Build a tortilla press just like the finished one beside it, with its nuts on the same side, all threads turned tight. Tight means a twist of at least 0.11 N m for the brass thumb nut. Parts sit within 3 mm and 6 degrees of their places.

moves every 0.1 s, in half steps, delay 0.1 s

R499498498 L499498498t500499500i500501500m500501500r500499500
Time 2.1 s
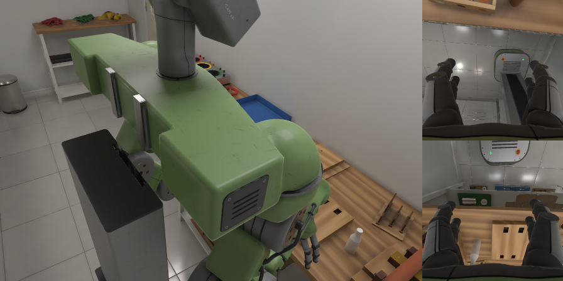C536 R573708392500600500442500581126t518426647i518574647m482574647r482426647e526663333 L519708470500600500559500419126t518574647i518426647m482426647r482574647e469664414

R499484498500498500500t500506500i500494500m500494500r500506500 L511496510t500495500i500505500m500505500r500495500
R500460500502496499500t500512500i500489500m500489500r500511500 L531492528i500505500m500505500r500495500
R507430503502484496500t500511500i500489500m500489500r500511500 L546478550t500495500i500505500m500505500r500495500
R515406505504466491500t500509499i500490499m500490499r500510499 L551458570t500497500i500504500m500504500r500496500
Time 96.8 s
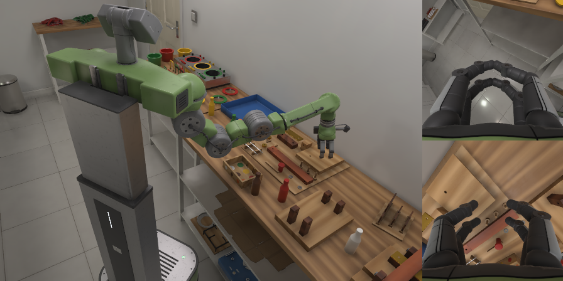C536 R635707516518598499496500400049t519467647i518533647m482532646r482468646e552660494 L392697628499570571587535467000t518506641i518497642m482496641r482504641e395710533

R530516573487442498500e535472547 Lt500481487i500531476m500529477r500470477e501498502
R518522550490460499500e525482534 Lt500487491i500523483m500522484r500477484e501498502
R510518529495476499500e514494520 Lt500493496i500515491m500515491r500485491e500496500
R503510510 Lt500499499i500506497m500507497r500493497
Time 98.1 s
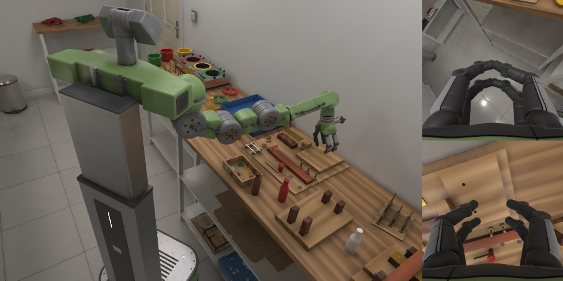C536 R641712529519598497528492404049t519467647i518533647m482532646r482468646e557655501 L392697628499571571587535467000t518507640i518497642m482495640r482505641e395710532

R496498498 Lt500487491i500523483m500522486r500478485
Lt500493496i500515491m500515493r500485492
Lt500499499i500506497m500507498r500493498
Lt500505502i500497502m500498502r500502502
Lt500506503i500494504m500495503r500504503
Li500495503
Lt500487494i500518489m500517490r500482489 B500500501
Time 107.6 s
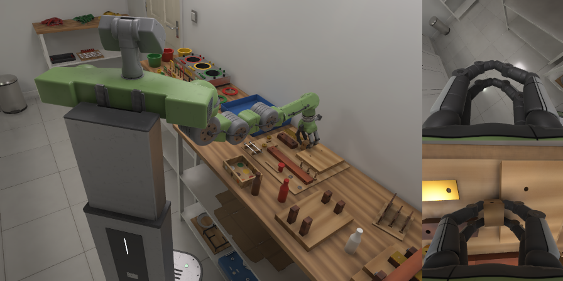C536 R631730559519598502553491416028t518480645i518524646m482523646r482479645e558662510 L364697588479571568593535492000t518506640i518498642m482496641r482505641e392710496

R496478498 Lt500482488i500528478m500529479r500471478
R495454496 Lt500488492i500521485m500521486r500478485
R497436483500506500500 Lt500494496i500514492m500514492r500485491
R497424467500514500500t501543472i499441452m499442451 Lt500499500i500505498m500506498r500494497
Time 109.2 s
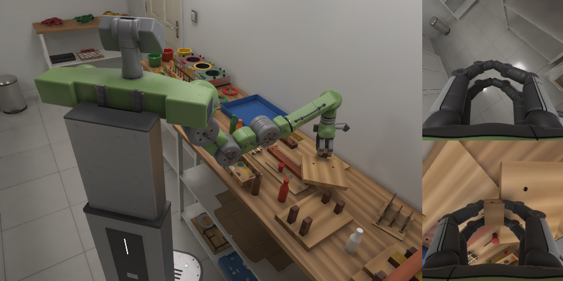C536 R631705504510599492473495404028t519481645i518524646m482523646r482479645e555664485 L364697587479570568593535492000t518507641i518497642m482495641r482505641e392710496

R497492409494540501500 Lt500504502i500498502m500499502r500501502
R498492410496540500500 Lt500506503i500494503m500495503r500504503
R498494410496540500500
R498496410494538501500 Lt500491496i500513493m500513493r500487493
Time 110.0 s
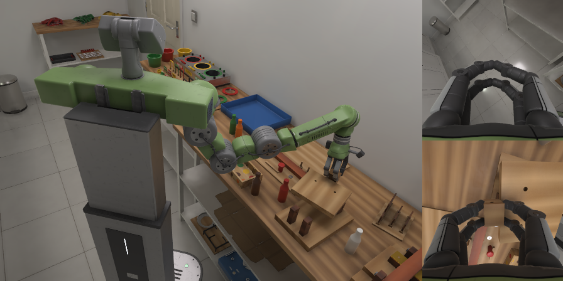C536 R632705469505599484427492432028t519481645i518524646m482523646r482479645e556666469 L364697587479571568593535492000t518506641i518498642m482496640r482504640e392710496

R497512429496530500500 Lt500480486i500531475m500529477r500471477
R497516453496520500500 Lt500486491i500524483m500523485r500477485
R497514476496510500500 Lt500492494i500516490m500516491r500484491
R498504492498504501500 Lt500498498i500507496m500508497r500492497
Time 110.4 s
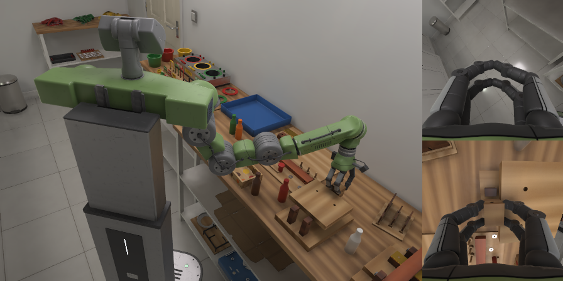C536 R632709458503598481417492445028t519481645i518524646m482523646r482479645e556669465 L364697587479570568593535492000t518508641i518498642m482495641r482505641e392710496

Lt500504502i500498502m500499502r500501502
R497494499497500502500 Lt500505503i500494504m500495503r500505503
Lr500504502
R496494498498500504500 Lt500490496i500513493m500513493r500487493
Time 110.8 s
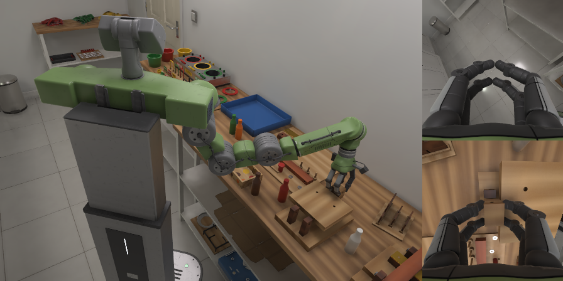C536 R632709458503598481417492446028t519481645i518524646m482523646r482479645e556669465 L364697587479571568593535492003t518513644i518493645m482491644r482509644e392710496

Lt500472483i500537470m500536472r500464472
Lt500461469i500547447m500546450r500454450
Lt500467475i500542456m500541459r500458458
Lt500474481i500537466m500535469r500464469
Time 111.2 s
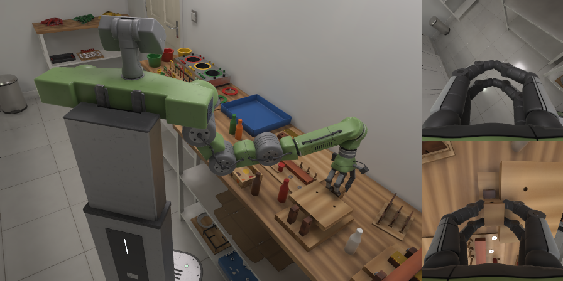C536 R632709457502598480417491446028t519481645i518524646m482523646r482479645e556669465 L364697587479570568593535492000t518506641i518497642m482496640r482504640e392710496

R497496499t499542473i500441451m500442450r500554458 Lt500480486i500531474m500529478r500471477
R498498501 Lt500486491i500524483m500522486r500477485
Lt500492495i500516490m500515492r500484491
Lt500498499i500507496m500507498r500492497
Lt500504501i500498501m500499502r500501502
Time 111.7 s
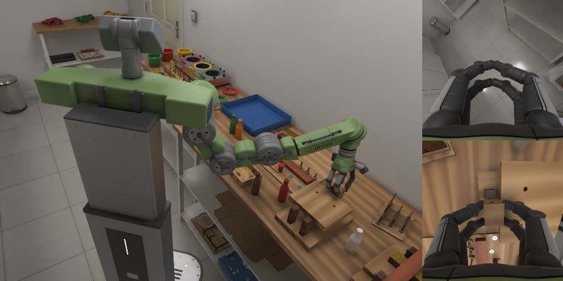C536 R632710458502598481417491446028t519480645i518524646m482523646r482479645e557669465 L364697587479571568593535492000t518508641i518497643m482495641r482505641e392710496

R495494499 Lt500506502i500494503m500495503r500505503
Lt500505502i500495503
Lt500489495i500515491m500515491r500485491
Lt500471482i500539468m500538470r500462470
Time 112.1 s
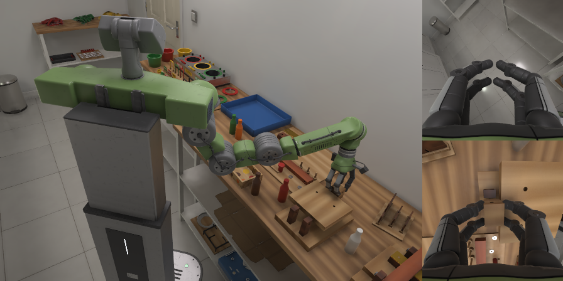C536 R632709458502598480417491446028t519480645i518524646m482523646r482479645e556669465 L364697587479571568593535492000t518509641i518497642m482495641r482506642e392710496

Lt500461470i500547448m500546451r500454450
Lt500468476i500541458m500541460r500459459
Lt500475482i500536468m500535470r500465469
Lt500481487i500531476m500528479r500471478
Lt500487492i500523484m500522486r500478486
R499496498500500504500 Lt500493495i500515491m500514492r500485492
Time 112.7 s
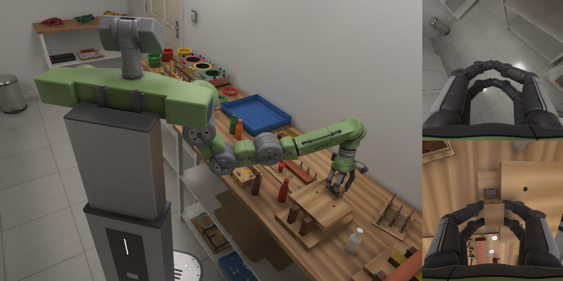C536 R632709458502598481417491446028t519480645i518524646m482523646r482479645e556669465 L364697587479571568593535492000t518507641i518497642m482496640r482505641e392710496

R499500498505500509500 Lt500499499i500506497m500506498r500493498
R501502497507498512500 Lt500505502i500497503m500498503r500502503
R498504497507498512500 Lt500506503i500494504m500495504r500504503
R498502497507500508500
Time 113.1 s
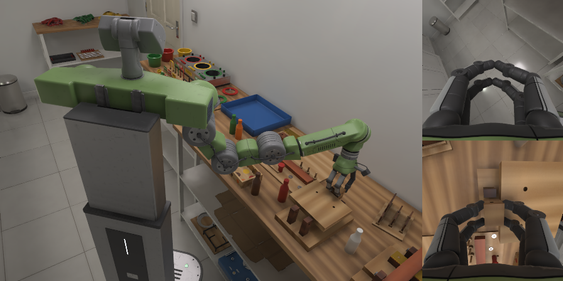C536 R632711458495599486418488444028t518480645i518524646m482523646r482479645e560666464 L364697587479570568593535492003t518513643i518494645m482492644r482508644e392710496

R496504498503500505500 Lt500488495i500516491m500517491r500483491
R498504497 Lt500470482i500539468m500539469r500461470
R500500496 Lt500461470i500547447m500547449r500453450
R500498493 Lt500468475i500541457m500542457r500458458
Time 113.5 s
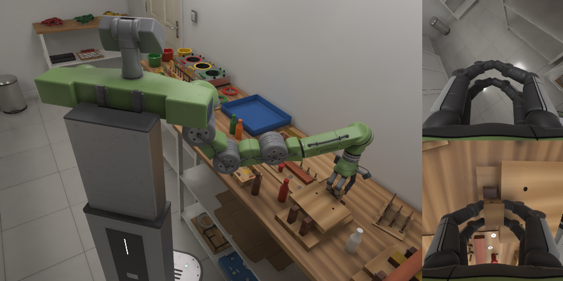C536 R632713457494599487418488444028t518480645i518524646m482523646r482479645e560667463 L364697587479571568593535492000t518506641i518498642m482495642r482504641e392710496

R498500497497500499500 Lt500474481i500536467m500537468r500464468
R496502500495500499500 Lt500481486i500531475m500530476r500471477
R493504504492500498500 Lt500487491i500524483m500523484r500478484
R493504504488500496500 Lt500493496i500516490m500515491r500485491
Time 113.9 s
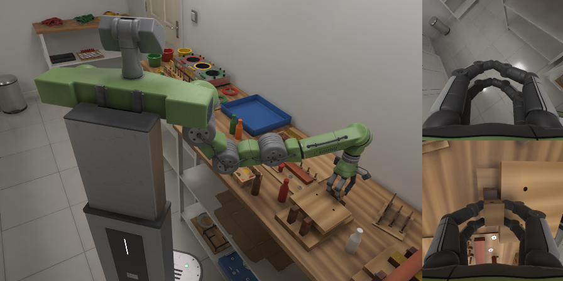C536 R633714457497599485418488444028t518480645i518524646m482523646r482479645e559669464 L364697587479570568593535492000t518507641i518497643m482495641r482504641e392710496

R493506504488500496500 Lt500499499i500506497m500507497r500493497
R493506504491500496500 Lt500505502i500497502m500498502r500502502
R494512501 Lt500506503i500494503m500496503r500505503
R497518499
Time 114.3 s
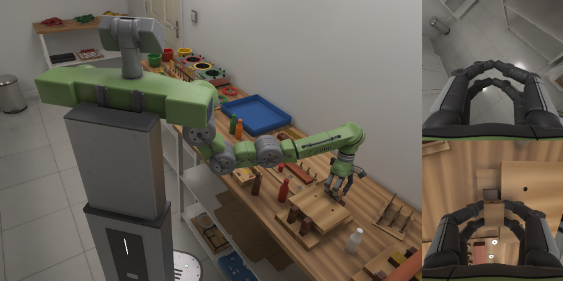C536 R632716458501598479417489445028t518480645i518524646m482523646r482479645e557673466 L364697588479571568593535492001t518512643i518495644m482492643r482507643e392710496

R497522499 Lt500488495i500516491m500516491r500485491
R497520499t500542474m500442449 Lt500470481i500539468m500538469r500462470
R497520499 Lt500461469i500547448m500546449r500454450
R496520498 Lt500468475i500541458m500541459r500459460
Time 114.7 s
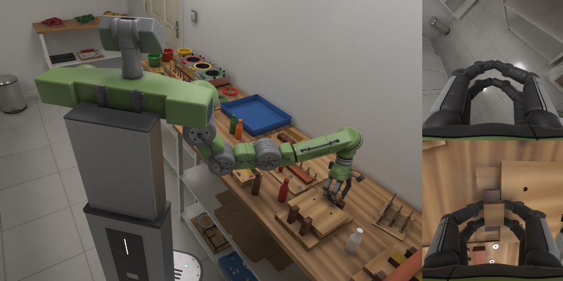C536 R632722458500598479417488445028t519480645i518524646m482523646r482479645e556677466 L364697587479570568593535492000t518507641i518498642m482496641r482504640e392710496

R496518498 Lt500474481i500536468m500535469r500465470
R495514499 Lt500480487i500530476m500529478r500472479
R497504499 Lt500486491i500523484m500522485r500478486
Lt500493495i500515491m500515492r500485492
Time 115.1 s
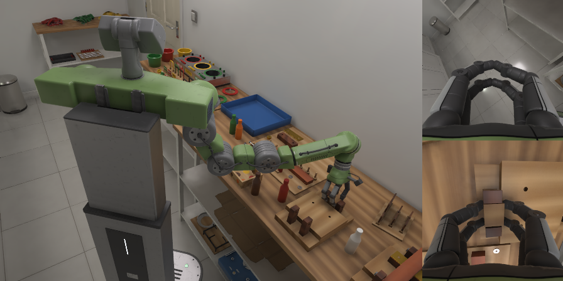C536 R632725458500598479417488445028t519480645i518524646m482523646r482479645e556679466 L364697587479571568593535492000t518506641i518497642m482495641r482504640e392710496

Lt500499499i500506497m500507498r500494498
Lt500504502i500497502m500498502r500503503
Lt500505503i500494504m500496503r500505504
hold
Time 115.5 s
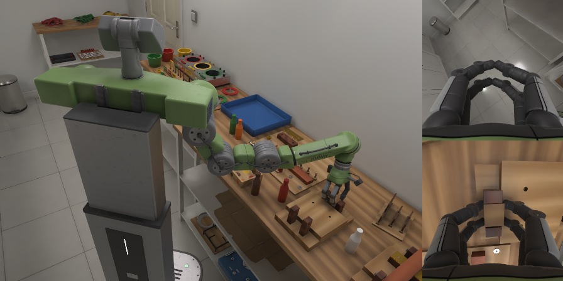C536 R632725458500598479417488445028t519480645i518524646m482523646r482479645e556679466 L364697587479571568593535492000t518511643i518495644m482492643r482508643e392710496

Lt500489495i500516491m500517491r500483491
Lt500470481i500539467m500539469r500461468
Lt500461469i500547447m500547449r500453448
Lt500468475i500541458m500542459r500458458
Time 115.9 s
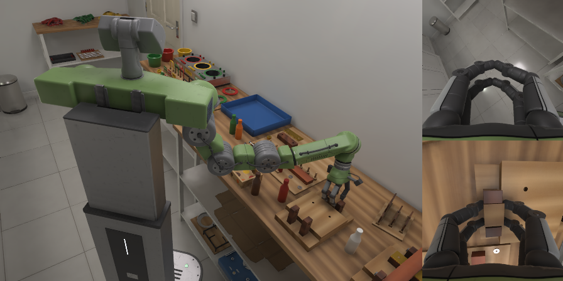C536 R632725458500598479417488445028t519480645i518524646m482523646r482479645e556679466 L364697587479571568593535492000t518507641i518498642m482496641r482504641e392710496

Lt500475481i500536468m500535469r500464469
Lt500481487i500530477m500529478r500471478
Lt500487492i500522484m500522485r500478485
Lt500493496i500514491m500514492r500486492
Lt500499499i500505497m500506498r500494497
Lt500505502i500496503m500497503r500503502
R496500498500500500500t500523491i500463482m500462481r500533485 Lt500506503i500494504m500495503r500504503
Rt500499500i500499500m500499500r500501500 Li500495503
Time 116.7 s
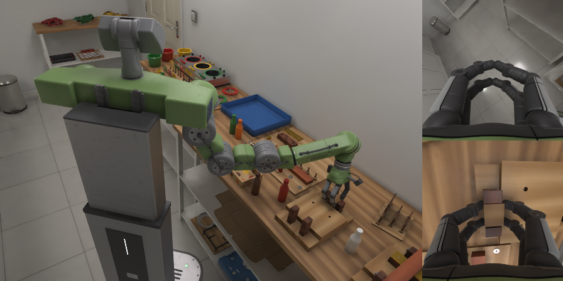C536 R632725458500598479417488445028t519480645i518524646m482523646r482479645e556679466 L364697587479571568593535492000t518510642i518495644m482493643r482507643e392710496

Ri500501500m500501500r500500501 Lt500485493i500521487m500521487r500478487
Rt500499500i500501500m500501500r500500499 Lt500467478i500542462m500542464r500458464
Rt500499500i500501500m500501500r500500499 Lt500463469i500545448m500546450r500454449
Rt500498500i500501500m500501500r500499500 Lt500470476i500539460m500541461r500459460
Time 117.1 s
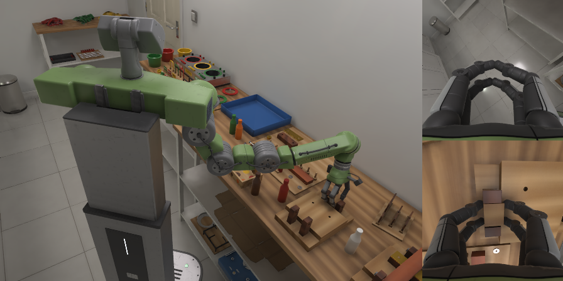C536 R632725458500598479417488445033t519478646i518527646m482526646r482477645e556679466 L364697587479571568593535492000t518507641i518498642m482496641r482505641e392710496

Rt500494500i500504500m500504500r500495501 Lt500476482i500534470m500534471r500465470
Ri500505500m500504500r500494501 Lt500482488i500528479m500528480r500472479
Ri500503500m500503500r500495501 Lt500488493i500520486m500521487r500479486
Ri500499500m500501500 Lt500494497i500513493m500513493r500486493
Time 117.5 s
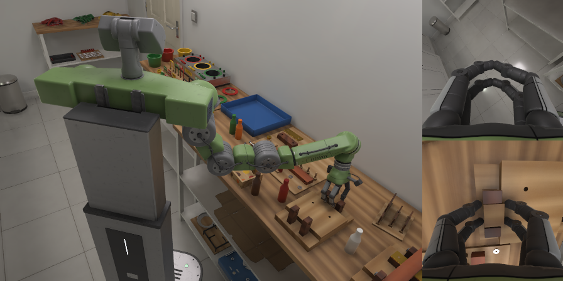C536 R632726458500598479417488445043t519472646i518531646m482529647r482472646e556679466 L364697587479571568593535492000t518507640i518498642m482496641r482505641e392710496

Rt500499500i500499500 Lt500499500i500504499m500505499r500494498
Ri500499500 Lt500506503i500495504m500496503r500503503
Li500494504m500495503r500504503
hold
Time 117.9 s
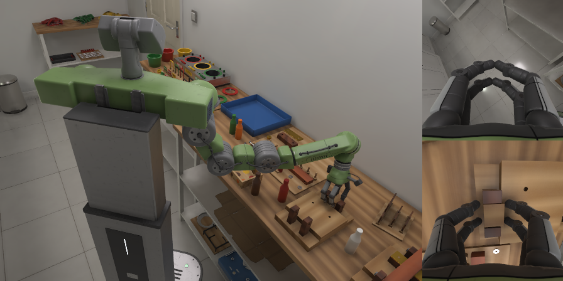C536 R632726458500598479417488445043t519471646i518530646m482530647r482471647e556679466 L364697587479571568593535492002t518512643i518494645m482492644r482508644e392710496

Lt500484492i500521486m500522487r500478486
Lt500467479i500542462m500542465r500458464
Lt500463470i500545448m500546450r500454450
Lt500471477i500539461m500541461r500460461
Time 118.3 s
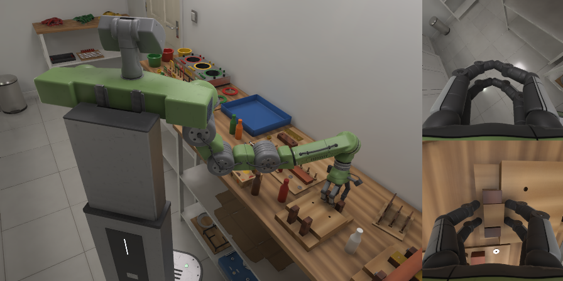C536 R632726458500598479417488445043t519471646i518530646m482530647r482471647e556679466 L364697587479571568593535492000t518506641i518497642m482496641r482504641e392710496

Lt500477483i500534470m500534471r500466471
Lt500483489i500528479m500527480r500472480
Lt500490493i500521486m500520487r500480487
Lt500495497i500513493m500513493r500487493
Lt500501501i500504499m500505499r500496499
Lt500506503i500494503m500495503r500505503
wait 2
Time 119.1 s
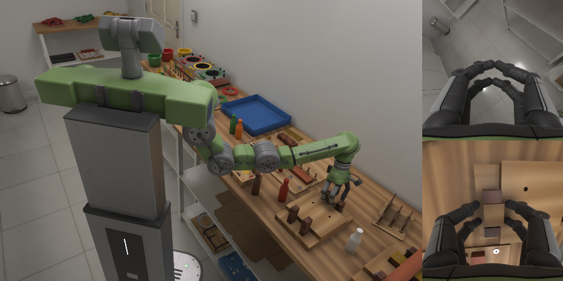C536 R632726458500598479417488445043t519471646i518530646m482530647r482471647e556679466 L364697587479571568593535492002t518512643i518494645m482492644r482508644e392710496

Lt500487494i500517490m500518490r500482490
Lt500470481i500539468m500539469r500461469
Lt500462470i500547449m500547450r500453450
Lt500468476i500541459m500542459r500458459
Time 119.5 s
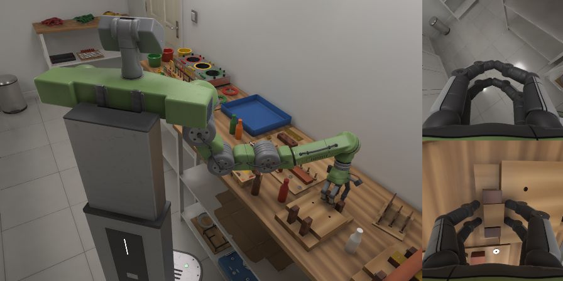C536 R632726458500598479417488445043t519471646i518530646m482530647r482471647e556679466 L364697587479571568593535492000t518506640i518497642m482496641r482504641e392710496

Lt500475482i500536468m500536469r500464469
Lt500481487i500530476m500530477r500470477
Lt500486492i500523485m500522485r500477485
Lt500493495i500515491m500515491r500485491
Lt500499499i500506497m500507497r500493497
Lt500505502i500497502m500498502r500502502
Lt500506503i500494504m500496503r500505503
Lr500504502
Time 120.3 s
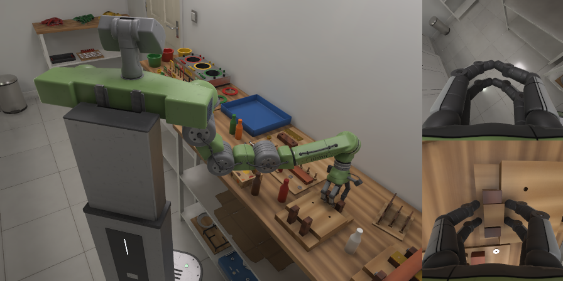C536 R632726458500598479417488445043t519471646i518530646m482530647r482471647e556679466 L364697587479571568593535492001t518511643i518495644m482492643r482507643e392710496

Lt500488495i500516491m500515491r500485491
Lt500470482i500539468m500538470r500462470
Lt500461469i500547447m500546450r500454450
Lt500468475i500541457m500541459r500459459
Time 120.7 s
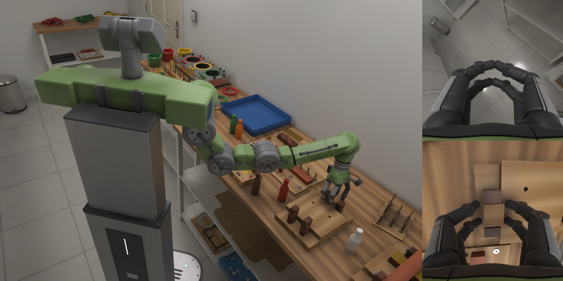C536 R632726458500598479417488445043t519471646i518530646m482530647r482471647e556679466 L364697587479571568593535492000t518507641i518498642m482496641r482505641e392710496

Lt500474481i500536467m500535469r500465469
Lt500481487i500530476m500528478r500471478
Lt500487491i500523483m500522485r500478485
Lt500493495i500515491m500515492r500485492
Lt500499499i500506497m500507498r500493498
Lt500504502i500497502m500498502r500502502
R499492498 Lt500505503i500494504m500495503r500504503
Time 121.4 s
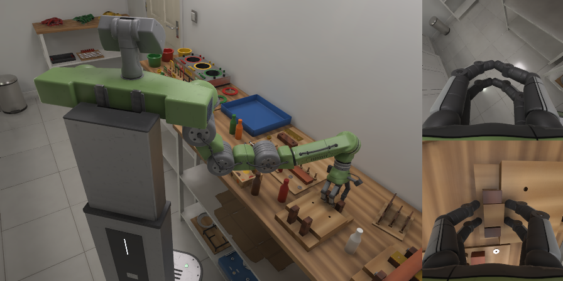C536 R632726458500598479417488445043t519471646i518530646m482530647r482471647e556679466 L364697587479571568593535492000t518510642i518497643m482494642r482506642e392710496

R499472498 Lm500496502
R495456508501506497500t500503500i500496500m500496500r500504500 Lt500490496i500513493m500513493r500487493
R489452537501524495500t500509500i500491500m500491500r500509500 Lt500472483i500537470m500536472r500464472
R482460564502544492500t500511500i500488500m500488500r500512500 Lt500461469i500547447m500546450r500454450
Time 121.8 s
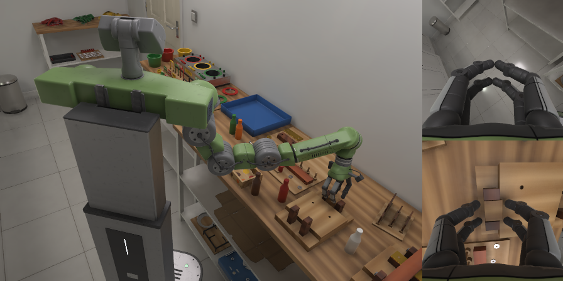C536 R631719461500598479413490451037t519474646i518527646m482526647r482474647e556675467 L364697587479570568593535492000t518508642i518498643m482495641r482505642e392710496

R477472583506558490500t500503500i500498499m500497499r500503499 Lt500468474i500542456m500542458r500459458
R473484591504562488500t500514495i500478492m500478492r500522492e487490536 Lt500474481i500537467m500536469r500465469e500502500
R467490589504564488500t500502500i500497500m500497500r500503500e479484536 Lt500480486i500531475m500529478r500471477e500504500
R465492586506566490500t500502502i500499502m500499502r500501502 Lt500486491i500524483m500523485r500477485
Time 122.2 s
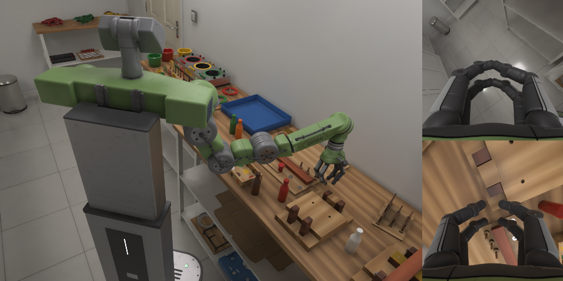C536 R626714480501598482400499494008t519487644i518511643m482510643r482490643e553673475 L364697588479570568593535492000t518506641i518497642m482495640r482504640e392710496

R461494584506566490500t500507498i500490497m500490497r500510497 Lt500492495i500516490m500516492r500485492
R459496583506564490500t500498501i500503501m500503501r500497501 Lt500499498i500507496m500507497r500492497
R456498582506564490500t500498501i500503501 Lt500504502i500498502m500499502r500501502
R454498579507566491500 Lt500506503i500494504m500495504r500505504
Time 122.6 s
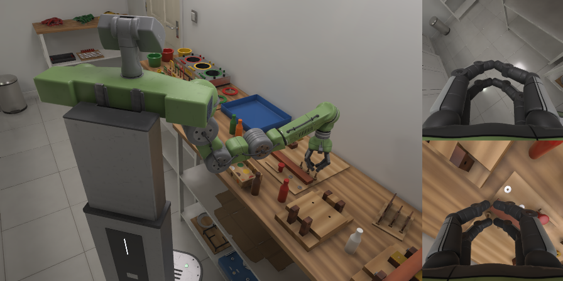C536 R618714498501599485409507541012t519485646i518513645m482513645r482487645e548676482 L364697587479570568593535492000t518509641i518497643m482494642r482506642e392710496

R450498576507566491500 Lm500496503r500504503
R448498573505566492500 Lt500490496i500513493m500513493r500487493
R444502570506566494500 Lt500472483i500537470m500537471r500463471
R442502567506566494500 Lt500461469i500548447m500546449r500454449
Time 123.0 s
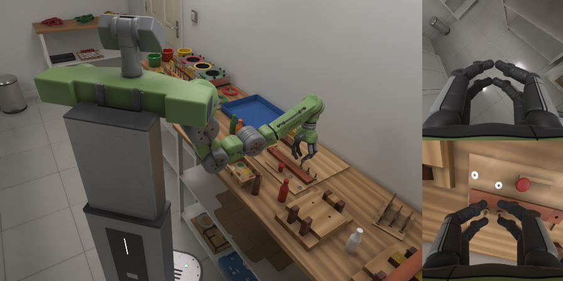C536 R607714515500599489440509579017t519484647i518516646m482516646r482484646e542676487 L363697587479571568593535492000t518508642i518498643m482495642r482505642e392710496

R440502564506566494500 Lt500468475i500542456m500542458r500458457
R439504562506566494500 Lt500474481i500537466m500536469r500464468
R438504560506566494500 Lt500480487i500531475m500529478r500471477
R436506557505566497500 Lt500486491i500524483m500523485r500477484
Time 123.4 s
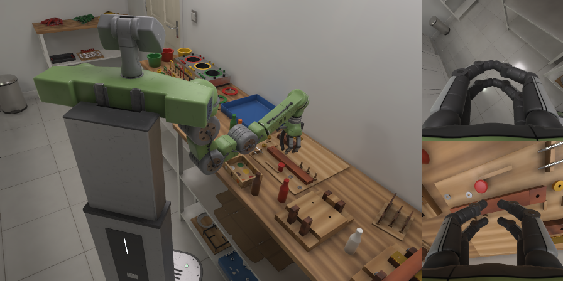C536 R592715530501600492490508599017t519484647i518516646m482516646r482484646e534678491 L363697587479571568593535492000t518506641i518497643m482496640r482505641e392710496

R434506553505566497500 Lt500492495i500516490m500515492r500484491
R432508550505566497500 Lt500499499i500508496m500507497r500492497
R430510546505566497500 Lt500504502i500498502m500498502r500501502
R429512545506566499500 Lt500506502i500494503m500495503r500504503
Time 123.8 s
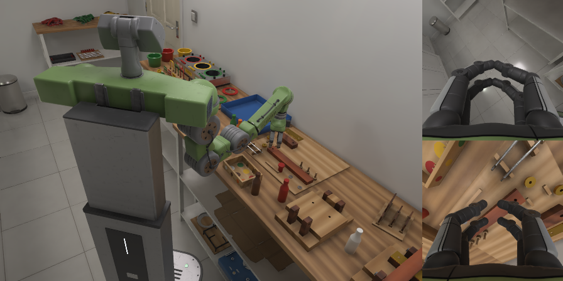C536 R580717540501600495532504595017t519484647i518516646m482516646r482484646e527681493 L363697588479571568593535492000t518509642i518497643m482494642r482506642e392710496

R427516541506566499500 Lt500505502
R426520537506566499500 Lt500491496i500513493m500513493r500487493
R429526533504564500500 Lt500472484i500537471m500536473r500464472
R437530528505558501500 Lt500461470i500548448m500546450r500454450
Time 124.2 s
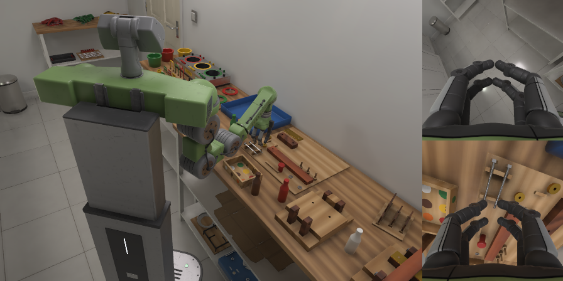C536 R564722549501600499572500569017t519484647i518516646m482516646r482484646e519687493 L363697587479571568593535492000t518508641i518498643m482495641r482505642e392710496

R456532517504540502500 Lt500467475i500542457m500542458r500459458
R476528507503522501500 Lt500474481i500537466m500536469r500464468
R491516501 Lt500480486i500531475m500529478r500471477
R499504498500502500500 Lt500486491i500524483m500523485r500477485
